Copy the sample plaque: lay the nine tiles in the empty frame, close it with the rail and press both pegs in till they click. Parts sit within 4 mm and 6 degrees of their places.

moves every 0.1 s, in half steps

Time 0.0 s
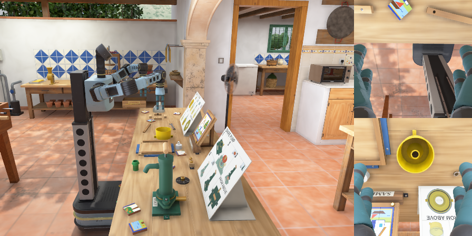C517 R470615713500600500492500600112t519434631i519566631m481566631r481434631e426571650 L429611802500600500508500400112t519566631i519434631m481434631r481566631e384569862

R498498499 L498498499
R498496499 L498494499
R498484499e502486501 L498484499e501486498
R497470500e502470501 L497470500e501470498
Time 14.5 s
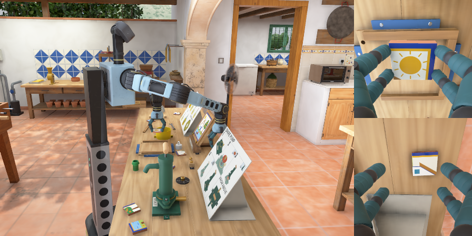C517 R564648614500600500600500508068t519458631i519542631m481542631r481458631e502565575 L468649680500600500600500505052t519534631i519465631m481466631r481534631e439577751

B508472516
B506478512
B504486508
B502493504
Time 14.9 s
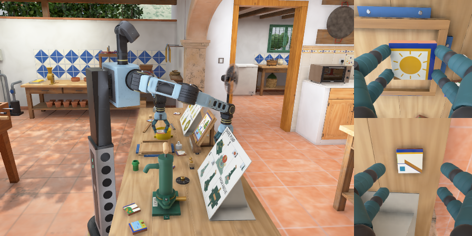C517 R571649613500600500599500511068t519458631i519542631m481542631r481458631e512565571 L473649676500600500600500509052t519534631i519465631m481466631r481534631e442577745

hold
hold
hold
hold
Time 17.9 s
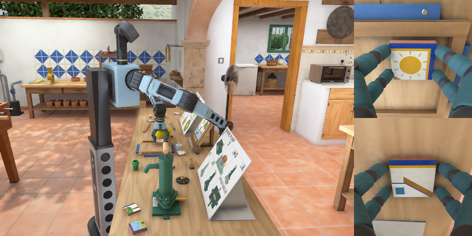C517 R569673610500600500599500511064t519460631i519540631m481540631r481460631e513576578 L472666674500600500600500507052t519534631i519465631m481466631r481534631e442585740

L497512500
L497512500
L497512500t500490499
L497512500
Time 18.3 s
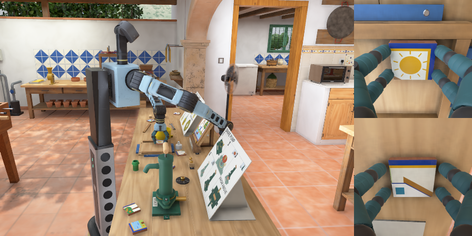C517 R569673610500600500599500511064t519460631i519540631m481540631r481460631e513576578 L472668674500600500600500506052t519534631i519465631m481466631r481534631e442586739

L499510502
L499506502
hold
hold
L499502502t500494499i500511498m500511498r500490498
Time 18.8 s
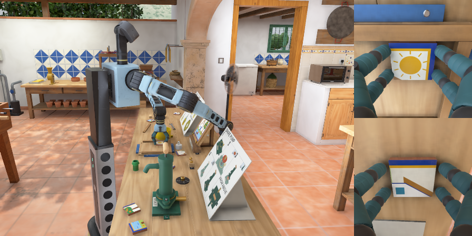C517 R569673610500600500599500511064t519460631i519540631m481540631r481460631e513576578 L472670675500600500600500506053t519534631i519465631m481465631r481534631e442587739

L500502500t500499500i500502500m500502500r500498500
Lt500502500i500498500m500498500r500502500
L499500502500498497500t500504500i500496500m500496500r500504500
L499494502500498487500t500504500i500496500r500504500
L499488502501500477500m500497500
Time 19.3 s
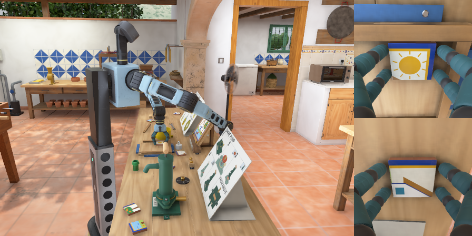C517 R569673610500600500599500511064t519460631i519540631m481540631r481460631e513576578 L473670675502600500600498507059t519537631i519462631m481462631r481537631e441587739

L506486502501500472500t500502500i500499500m500499500r500502500
L515488505501500472500
L523492507
L526496507501500490500
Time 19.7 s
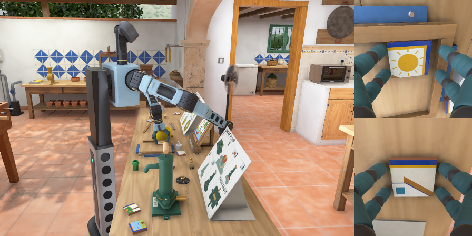C517 R569673610500600500599500511064t519460631i519540631m481540631r481460631e513576578 L476668675518598501598482507062t519539631i519460631m481461631r481539631e440586742

L525500505
L519500503
hold
hold
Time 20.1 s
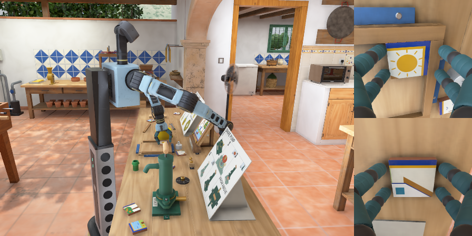C517 R569673610500600500599500511064t519460631i519540631m481540631r481460631e513576578 L479668676519598501598481507063t519539631i519460631m481460631r481539631e441586741

Lm500501500
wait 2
R497498503t500505500i500495500m500495500r500505500 L494498500t500502500i500499500m500499500r500503500
L490496499
R497498503498502499500t500505500i500495500m500495500r500505500 L489486501t500502500
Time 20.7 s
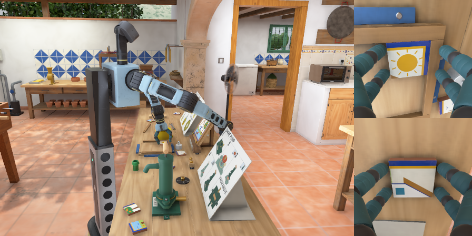C517 R569673610500600500599500511058t519463631i519537631m481537631r481463631e513576578 L479667676519598501598481507065t519540631i519459631m481459631r481540631e441586741

Rt500505500i500495500m500495500r500505500 L489472501
Rt500501500i500499500m500500501r500500501 L492450503e505472515
Rt500504500i500494500m500494500r500507500 L492432512e505460522
Rt500508498i500487498m500487498r500513498 L485422539500492503500
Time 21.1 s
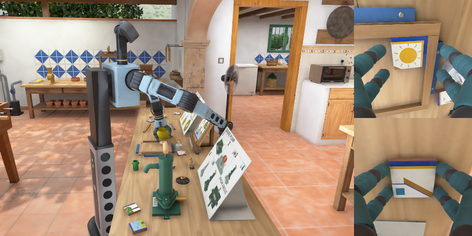C517 R569673610500600500599500510055t519464631i519536631m481536631r481464631e513576578 L477660676520598501598480507066t519541631i519459631m481459631r481541631e441582744

Rt500512498i500482497m500481496r500518496 L474422570499484504500
R496490502 L461444604500478506500
R496478502m500483497r500517497 L453470626500476506500
R495456503i500483497 L447490636500476506500
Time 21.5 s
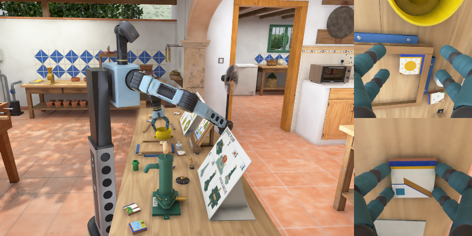C517 R569672610500600499599500510052t519466631i519534631m481534631r481466631e513575578 L473649689518598502597482516066t519541631i519459631m481459631r481541631e430574757

R490434505 L447498639499476507500e382462573
R472412511 L445500638499474507500e377460560
R451400521 L447500639499474507500
R420410534 L447500639500474506500
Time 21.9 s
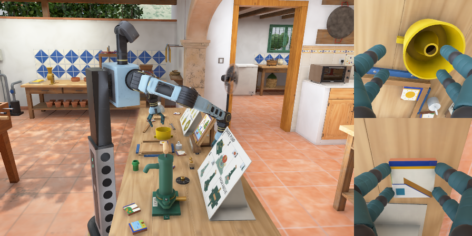C517 R565658612501600500599499510052t519466631i519534631m481534631r481466631e511568569 L462649717513599504593487533066t519541631i519459631m481459631r481541631e407568769

R393432548 L446500640499474504500
R375460556 L446500640499474504500
R368480558500502503500 L447500639499474504500
R365494559 L448500637499476504500
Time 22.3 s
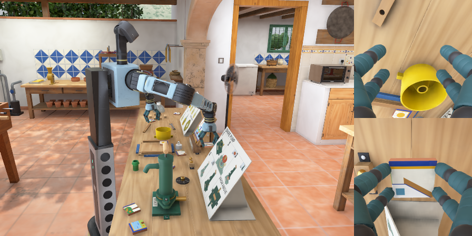C517 R548649620502600499599499510052t519466631i519534631m481534631r481466631e507564561 L453649739510599504588489546066t519541631i519459631m481459631r481541631e384563770

R364500560e502498501 L450500639500476506500
R364500560 L450500639499474504500
R364500563 L448500637499474504500
R366500564500502503500 L448500637499474504500
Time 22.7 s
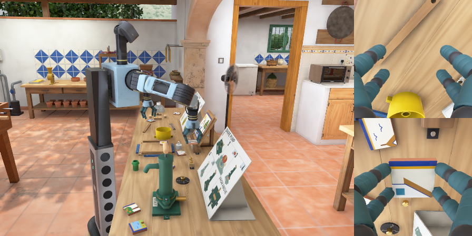C517 R524649630501600499600499509052t519466631i519534631m481534631r481466631e508564562 L444649763507600504580492559066t519541631i519459631m481459631r481541631e371560767

R367500565 L448500637499474504500
R371500571 L448500637499474504500
R374500574 L451498637499476504500
R377500579 L449498636499476504500
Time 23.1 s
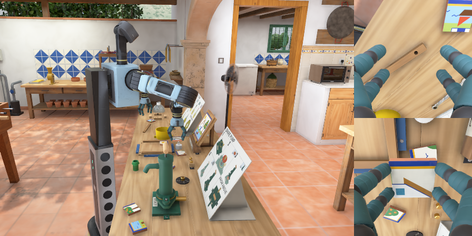C517 R498649644501600499600499508052t519466631i519534631m481534631r481466631e513570573 L433649791503600502569496572066t519541631i519459631m481459631r481541631e368559766

R380498582502502501500 L449498636497476503500
R382500586 L452498630497476503500e538504514
R386504587 L456498623499478504500e551504515
R389514587 L464496603500480503500
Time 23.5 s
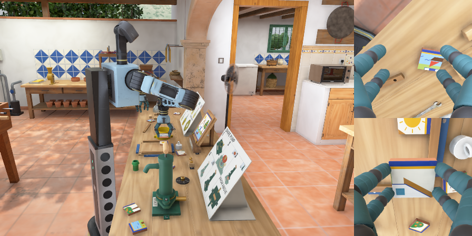C517 R477649659501600499600499507052t519466631i519534631m481534631r481466631e515578595 L424650815501600499557500582066t519541631i519459631m481459631r481541631e373560768

R394528583 L472496579500484503500
R412548569 L485496545
R433564551 L493498518
R461566527
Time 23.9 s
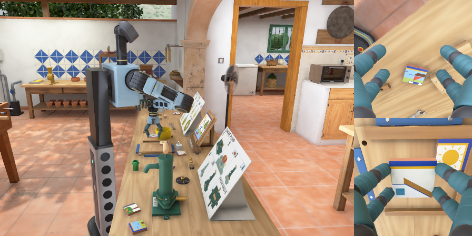C517 R460657672500600498600500507052t519466631i519534631m481534631r481466631e509588616 L420649826501600498552501586066t519541631i519459631m481459631r481541631e380561770

R482556511
R496534499
hold
R501504496
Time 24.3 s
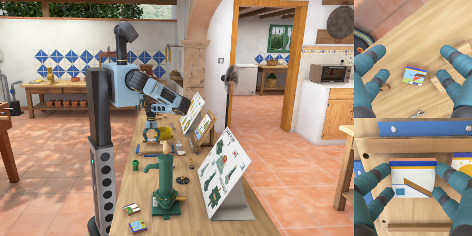C517 R457664674500600499600500507052t519466631i519534631m481534631r481466631e506592618 L420649826500600499552501586066t519541631i519459631m481459631r481541631e380561770

hold
hold
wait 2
R501500496500502500500 L500496494
L501496493
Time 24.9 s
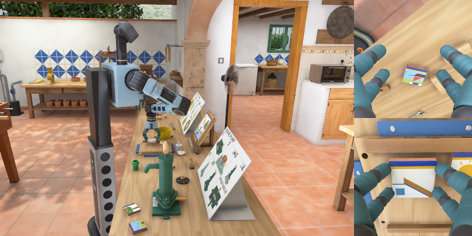C517 R458665674500600499600500507052t519466631i519534631m481534631r481466631e506592617 L420649826500600499552501586066t519541631i519459631m481459631r481541631e380561770

R501500496
hold
hold
R500500497
R500502500
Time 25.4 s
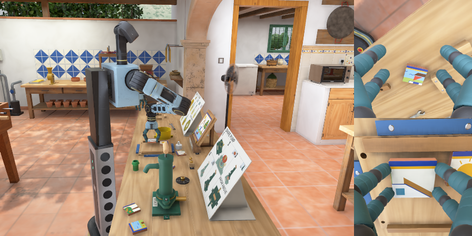C517 R458665673500600499600500507052t519466631i519534631m481534631r481466631e506592617 L420649826500600499552501586066t519541631i519459631m481459631r481541631e379561770

R499506502
R499510502
R500512500
R500512497
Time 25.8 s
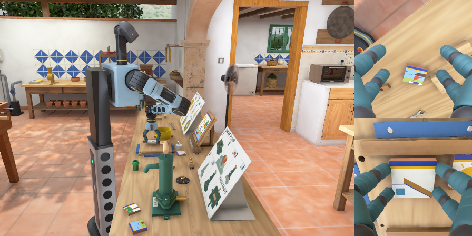C517 R458666674500600499600500507052t519466631i519534631m481534631r481466631e506592617 L420649826500600499552501586066t519541631i519459631m481459631r481541631e379561770

R500512497503498500500
R500512497
R500512497
R500510497500500500500
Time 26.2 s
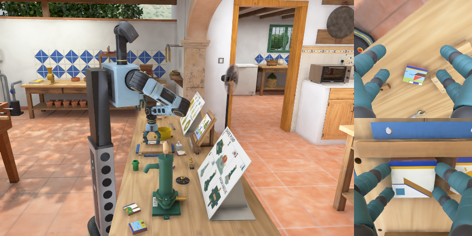C517 R458669674500600500600500507052t519466631i519534631m481534631r481466631e505593617 L420649826500600499552501586066t519541631i519459631m481459631r481541631e379561770

R498508499
R498506499
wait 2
Rt500508499i500485497m500485497r500514497
R501502496t500503499i500494499m500494499r500506499
Rt500499500i500501500m500501500r500499500
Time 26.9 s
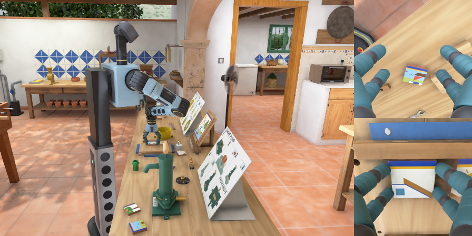C517 R458670674500600500600500507053t519465630i519535631m481535631r481465631e505594617 L420649826500600499552501586066t519541631i519459631m481459631r481541631e379561770

R500500497500500497500t500497500i500503500m500503500r500497500
R500494497500500487500t500496500i500505500m500504500r500496500
R501488498501500477500
R507486501502500473500i500502500
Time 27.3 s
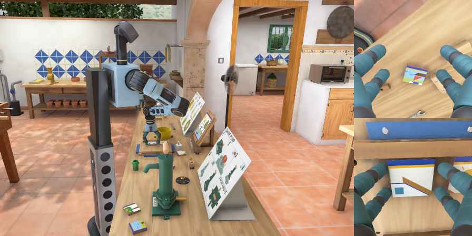C517 R459669674509600500599491507061t519461630i519539631m481538631r481461631e504593619 L420649826500600499552501586066t519541631i519459631m481459631r481541631e379561770

R517488504502500473500i500501500
R526492504501500480500m500501500
R531496503
R527498502
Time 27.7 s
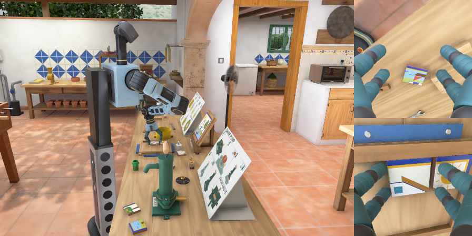C517 R463668675519598501598481507062t519461630i519539631m481539631r481461631e504592622 L420649826500600499552501586066t519541631i519459631m481459631r481541631e379561770

R520500498
R511500499
hold
hold
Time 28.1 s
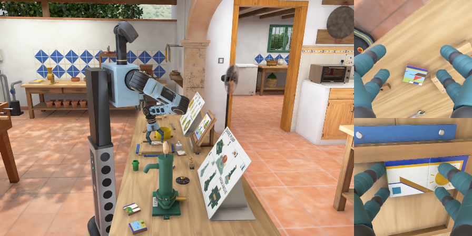C517 R465668675519598501598481507064t519459630i519539631m481539631r481459631e505591621 L420649826500600499552501586066t519541631i519459631m481459631r481541631e379561770

R503500497
Rt500502500r500503500
Rt500503501r500503501
hold
Rt500501501i500503500m500503500r500501501
R497500497
R494496498
R491486498t500501500
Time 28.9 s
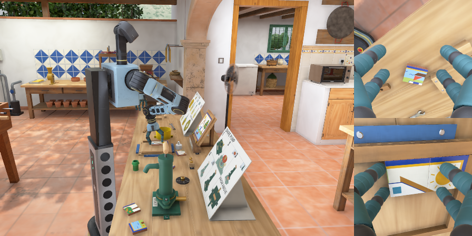C517 R465668675519598501598481507066t519459631i519541631m481541631r481459632e505591622 L420649826500600499552501586066t519541631i519459631m481459631r481541631e379561770

R491472498r500500499
R495452496t500499499
R503436490502500501500
R525424471506496505500t500499500r500499500
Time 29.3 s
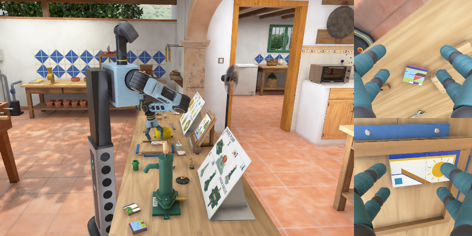C517 R464660675519598502598481507066t519459631i519542631m481542631r481459631e507589621 L420649826500600499552501586066t519541631i519459631m481459631r481541631e379561770

R549424449512492508500
R572444425518490510500
R588468407521488513500
R597486399521486515500 L498496496
